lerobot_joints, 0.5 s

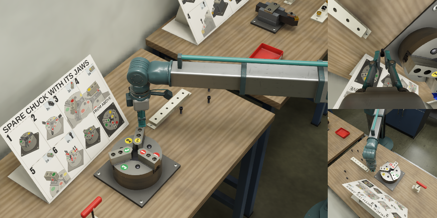R joints 60 88 203 195 0 -87 -15, 477 -743 93, 0 0 -100, 71 71 0, 11. Torso joints 687. Base. Camera 1376 56 1390, -55 -43 -72, -61 79 -1
{"j1.pos": 60.1, "j2.pos": 87.6, "j3.pos": 203.1, "j4.pos": 194.8, "j5.pos": -0.1, "j6.pos": -87.5, "j7.pos": -15.1, "grip.pos": 11, "t1.pos": 687.0, "forward.pos": 0.0, "left.pos": 0.0, "turn_left.pos": 0.0}

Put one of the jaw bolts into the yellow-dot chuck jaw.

{"j1.pos": 56.8, "j2.pos": 94.0, "j3.pos": 202.9, "j4.pos": 195.0, "j5.pos": 0.0, "j6.pos": -94.3, "j7.pos": -56.1, "grip.pos": 0, "t1.pos": 686.9, "forward.pos": 0.0, "left.pos": 0.0, "turn_left.pos": 0.0}
